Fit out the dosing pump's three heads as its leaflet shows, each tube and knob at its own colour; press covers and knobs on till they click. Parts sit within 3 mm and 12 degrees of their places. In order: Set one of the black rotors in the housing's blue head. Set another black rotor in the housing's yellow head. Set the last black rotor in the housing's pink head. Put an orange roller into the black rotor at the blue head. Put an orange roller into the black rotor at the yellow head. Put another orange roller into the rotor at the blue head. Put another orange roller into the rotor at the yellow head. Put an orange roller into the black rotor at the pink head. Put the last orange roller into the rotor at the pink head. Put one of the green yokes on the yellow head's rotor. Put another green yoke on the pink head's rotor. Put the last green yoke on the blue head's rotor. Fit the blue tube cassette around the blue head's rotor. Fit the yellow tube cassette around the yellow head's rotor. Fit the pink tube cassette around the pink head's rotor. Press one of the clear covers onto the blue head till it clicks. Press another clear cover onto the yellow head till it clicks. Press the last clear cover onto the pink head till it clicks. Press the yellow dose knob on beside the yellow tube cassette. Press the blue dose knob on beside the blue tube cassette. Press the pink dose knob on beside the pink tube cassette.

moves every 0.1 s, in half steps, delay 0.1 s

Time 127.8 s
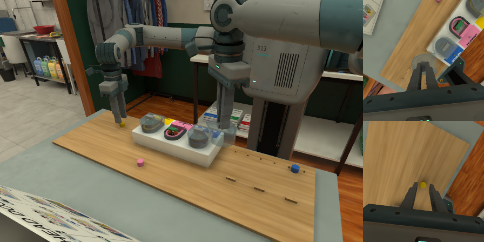C530 R435608442500600500525500597036e445537527 L523569375501600500481500598012e596512333

L420392575502552501500
L409412584499558502500e403446592
L403438592499564502500e404444604
L401486591499564502500e406474597
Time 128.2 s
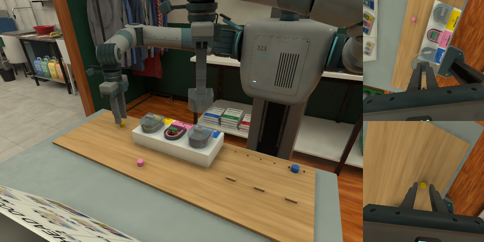C530 R435608442500600500525500597036e445537527 L509554387501600500511500599012e584505343

L409536584500560503500
L428588564500546503500
L451622543500532503500
L472638524500520503500
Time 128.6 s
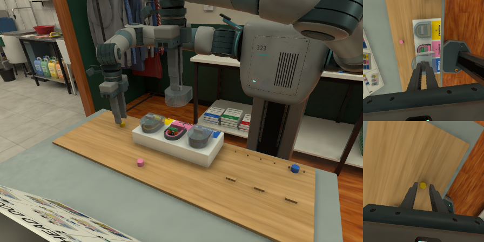C530 R435608442500600500525500597036e445537527 L493564401501600500545500589012e566508359

L488632513
L498604506
L502572504
L503538502
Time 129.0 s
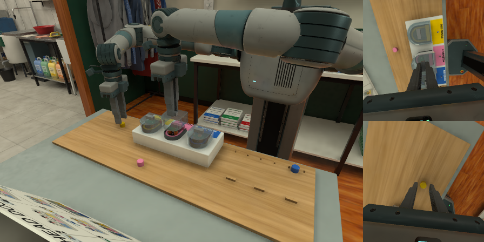C530 R435608442500600500525500597036e445537527 L491583403500600500549500587012e563518358

L503516500
hold
hold
hold
hold
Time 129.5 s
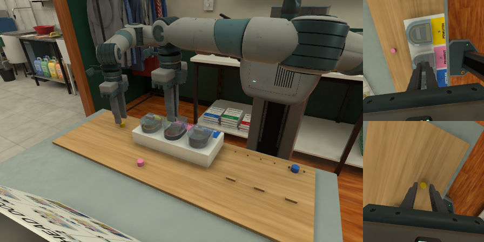C530 R435608442500600500525500597036e445537527 L491587403500600500549500587012e563521357

L500498500496500495500
L497500500494500491500
R502498501 L495502504494502488500
L498504503
L502504501497500498500
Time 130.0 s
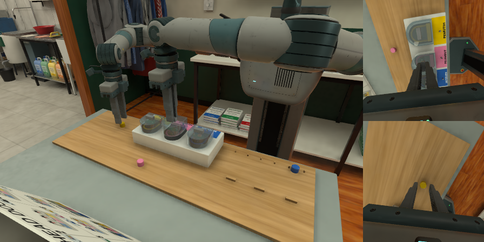C530 R435608442500600500525500597036e445537527 L490587403505600498549500587012e560520360

L507504498
L510502497
L510502497504500505500
L508504499504500508500
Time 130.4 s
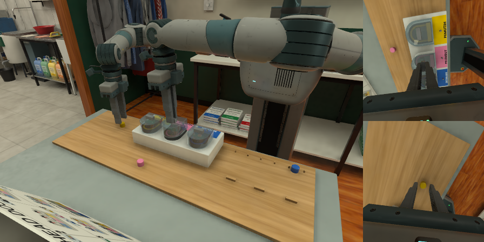C530 R435608442500600500525500597036e445537527 L490588403506600496549500587012e559521361

L507508500506500509500
L506508499505500506500
L503510500
L503510500
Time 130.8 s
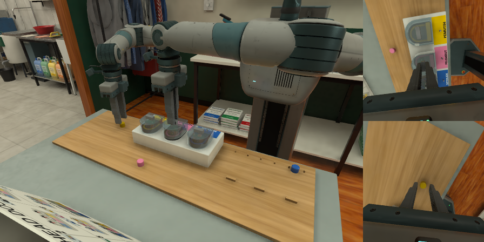C530 R435608442500600500525500597036e445537527 L491589403501600499549500587012e562522357

L502512501
L503512502
L504512501
L504518501
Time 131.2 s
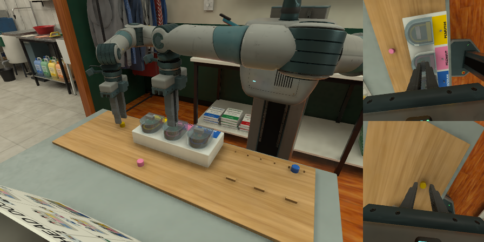C530 R435608442500600500525500597036e445537527 L491591403500600500549500587012e562523357

L503522500
L503526500
L503530500
L501500498500500500500
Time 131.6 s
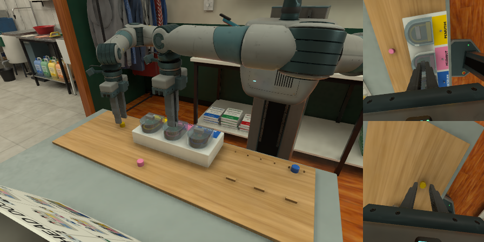C530 R435608442500600500525500597036e445537527 L491591403500600500549500587012e562524357

L503500500
hold
hold
hold
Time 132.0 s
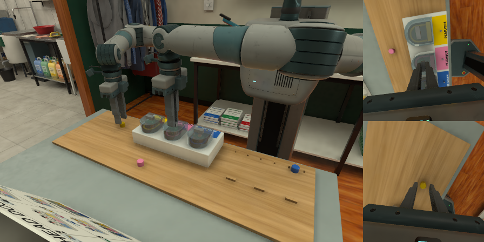C530 R435609442500600500525500597036e445537526 L491591403500600500549500587012e562523357

hold
L503498500
L503496500
L503494500
L503492500
hold
hold
L504498501
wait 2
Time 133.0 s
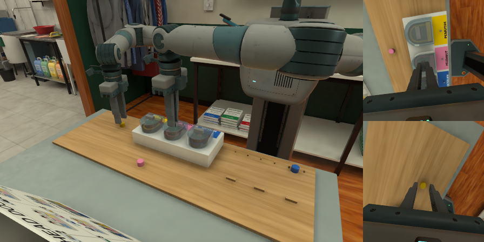C530 R435608442500600500525500597036e445537527 L491591403500600500549500587012e562523357

hold
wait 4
R504510498 L503498500500500500510
R504522498 L503498500500500500507
R504528498
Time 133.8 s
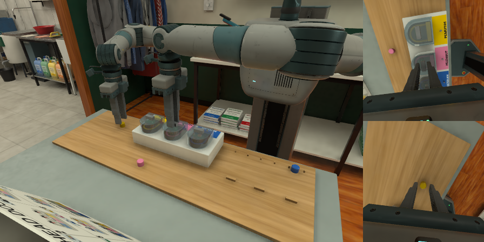C530 R435610442500600500525500597036e445537526 L491591403500600500549500587019e562523357

R503526500 L503494502
R504518501 L504476501
R504506501500500500476 L511454498
L535434489500504500500
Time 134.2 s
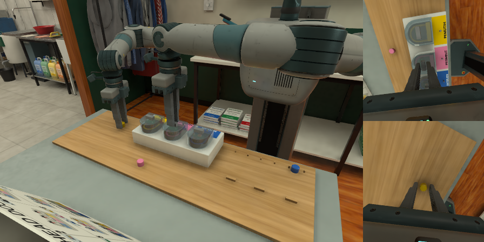C530 R435614442500600500525500597036e444538526 L491589403500600500549500587019e562523357

R503496500 L567428477500506500500
L602442463500508500500
R503494500 L627464455500510500505
R508476499499496502500 L641488450500512500500
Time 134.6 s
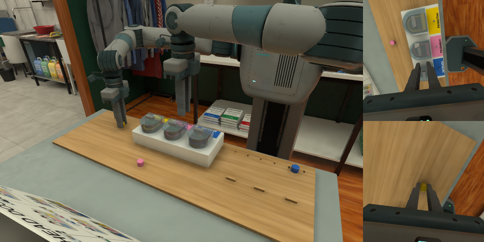C530 R435614442500600500525500597021e444538526 L506578397499600499553501585024e575515347

R517452497499490502500 L647504449501512498505
R545420489500470500500 L647516449501512498500
R576400481501450498500 L648524450500510497504
R606392471501428498500e493458462 L647534449500510497500
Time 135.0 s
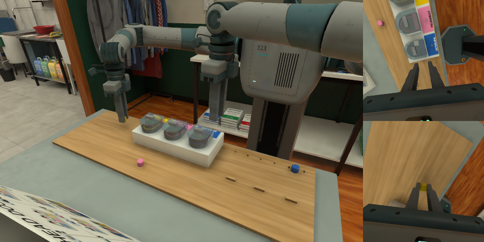C530 R440605441500600499514501599021e445537526 L528579390498600500559501581033e590516335

R624396467503416500500e491452449 L645540450501510496503
R639414463503404500500e488452435 L643546451502512497500
R646438460501400498500e489456420 L640552451501512498500
R632486465501410498500e488474425 L637558452500512497500
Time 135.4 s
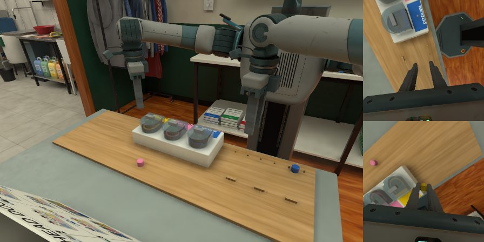C530 R461588435499600500463500593021e443529519 L552586381499600500564501577036e612521324

R607530472501428498500e489494430 L633566454500510497500
R569556484500454497500e491516454 L622574458500510497500
R536558492500476497500e493520475 L608578465501508498500
R514538498 L578572475
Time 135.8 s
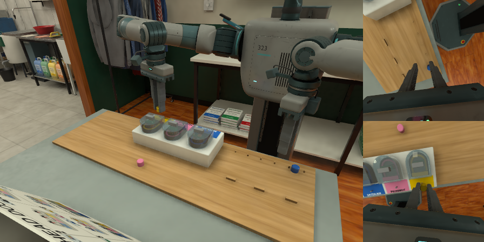C530 R478594430500600500429500570021e441528506 L577600372499600500569501572036e642534317

R506518502 L547558487
L524536495498502499500
L508516499
hold
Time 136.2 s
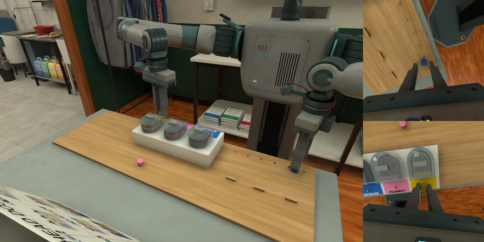C530 R479596430500600500428500570021e441529506 L583608370499600500570500571036e649540317

hold
hold
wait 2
L500500503
hold
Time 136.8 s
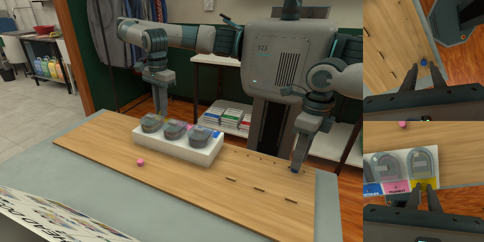C530 R479596430500600500428500570021e441529506 L583608370500600500570500571036e649540317

hold
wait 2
R503504500
R501508498
R500510500
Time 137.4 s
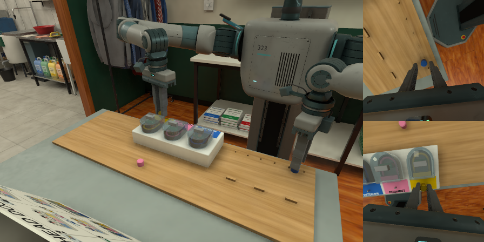C530 R479597430500600500428500570021e441529506 L583608370500600500570500571036e649540317

R502510501
R502510501
R502512501
R502510501
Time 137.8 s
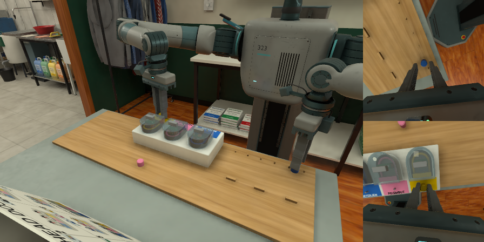C530 R478599430500600500428500570021e441530506 L583608370500600500570500571036e649540317

R502510501
R502510501
R502510501
R502516501
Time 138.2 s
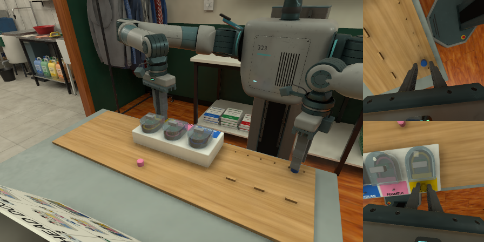C530 R478600430500600500428500570021e441530506 L583608370500600500570500571036e649540317

R502520501
R500500500500500500500
R500498500
hold
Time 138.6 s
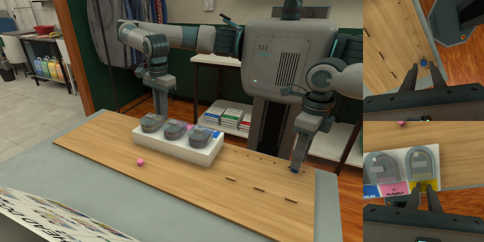C530 R479601430500600500428500570021e441531506 L583608370500600500570500571036e649540317

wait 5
R501496498
R501494498
hold
R501492498
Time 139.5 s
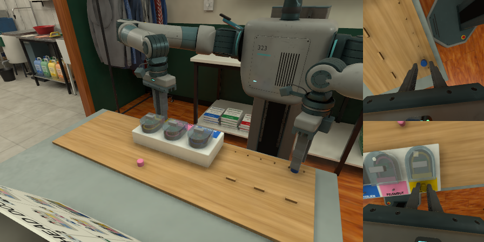C530 R479601430500600500428500570021e441531506 L583608370500600500570500571036e649540317

hold
hold
R502498501500500500500
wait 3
R502498501500500500510 L502512504
R502498501500500500507 L501522506
L502530504
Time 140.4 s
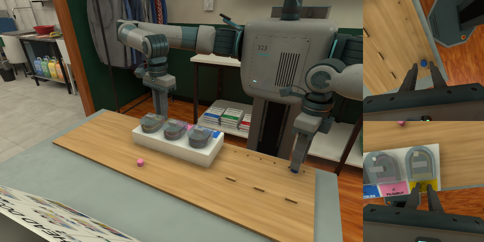C530 R478601430500600500428500570030e441531506 L583609370500600500570500571036e648540317

R503494500 L500528503
R503474500 L503518502
R501448496 L503508502500500500476
R496412482
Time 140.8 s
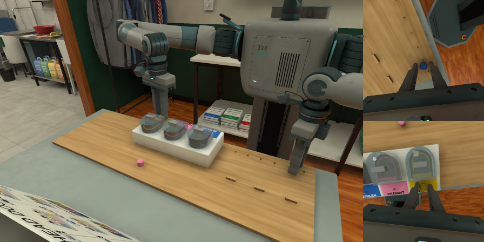C530 R478598430500600500428500570028e441530506 L583614371500600500570500571036e648544317

R491390461499500502503
R480398423e506446428
R470428389500500500504e506456400 L500496500
R460474364e507472382 L500480500
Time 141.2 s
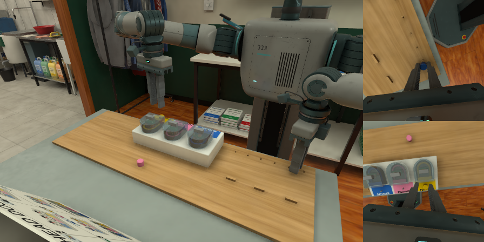C530 R476581421500600500428500570034e442523500 L583614371500600500570500571021e648544317

R458516355 L495460504500502500500
R458556360 L474432518500512500500
R462584373 L445416534500526500500
R468608395 L415416552500542500500e381438510
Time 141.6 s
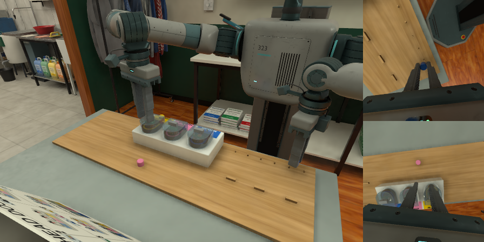C530 R469585396501600501428500570034e443521479 L580606372500600500573500568021e646540317

R473620418 L394428564500552500500e356444521
R483610448 L381442571500558500500e347456529
R490584473 L376452575500560500500e343470541
R497550490 L374462577502562501500e348484552
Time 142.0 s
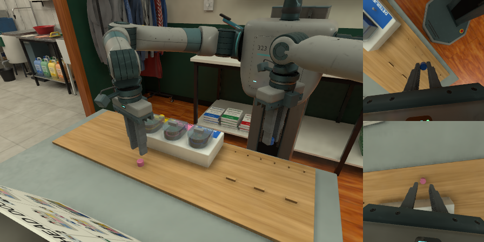C530 R464604382501600501428500570034e445530465 L561594382501600500591500542021e622530320

L373470578500562503500e356492558
L373482578500562503500e364500564
L372492577500562503500e373504568
L379508570500558503500e385518569
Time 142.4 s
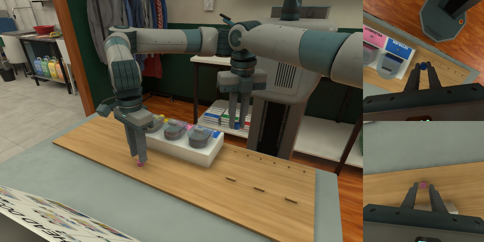C530 R464608381500600500428500570034e445533464 L536589398501600500600499501021e589527333

L392522562500552503500e404524563
L426534543500536503500e436530543
L461538523499520504500e467530521
L488526506e488526506
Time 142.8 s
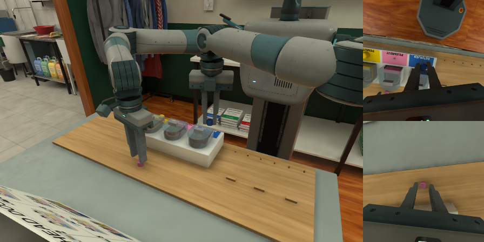C530 R464608381500600500428500570034e445533464 L520594407501600500597499476021e575531342

L500512500e498516499
Le501506498
L502500501500500500500
hold
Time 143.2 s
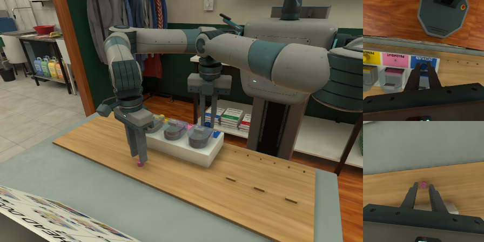C530 R464608381500600500428500570034e445533464 L520596406499600500597500475021e575532342

hold
hold
L506498499
hold
hold
